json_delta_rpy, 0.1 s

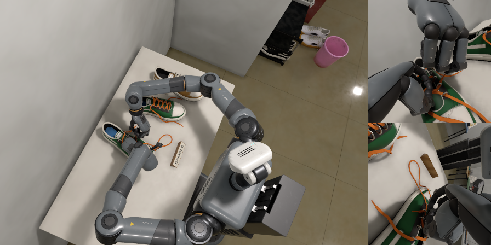R 524 -44 115, 21 53 -82, -98 5 -21, 4, tips 17 32 107, 25 60 109, 6 44 75, -13 40 67. L 516 4 72, 15 -15 -98, -98 10 -17, 0, tips 17 -40 107, 24 -50 108, 6 -45 64, -14 -42 57. Base. Camera 238 274 1452, 8 -35 -93, -86 -50 11

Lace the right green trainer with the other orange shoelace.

{"right": {"position": {"x": 0.1, "y": -1.2, "z": -8.8}, "rotation": {"roll": -1.5, "pitch": -0.3, "yaw": -0.4}}}
